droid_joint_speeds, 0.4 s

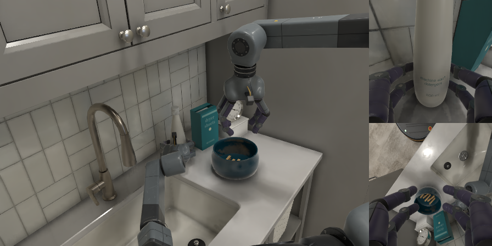R joints 133 0 -125 65 -43 80 142, 617 141 1233, 12 -1 -99, 5 100 0, 55, tips 22 -37 176, 22 37 176, -22 37 176, -22 -37 176. L joints 37 33 -24 60 -128 19 -103, 945 337 969, 94 -9 -33, -10 -100 0, 64, tips 22 43 175, 22 -40 176, -22 -44 176, -22 47 175. Torso joints 684. Camera -150 356 1678, 88 -4 -48, -9 -99 -7

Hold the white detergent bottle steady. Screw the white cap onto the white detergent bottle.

[0.00, 0.00, 0.00, -0.01, 0.00, 0.00, 0.00, 0.64, 0.000, 0.000, 0.000, 0.000, 0.000, 0.000, 0.000, 0.000, 0.000, 0.000, 0.000, 0.000, 0.01, 0.00, -0.01, -0.02, 0.02, -0.01, -0.02, 0.53, -0.001, 0.037, 0.005, 0.004, -0.058, 0.011, 0.004, -0.058, 0.009, 0.004, 0.062, 0.009, 0.000]
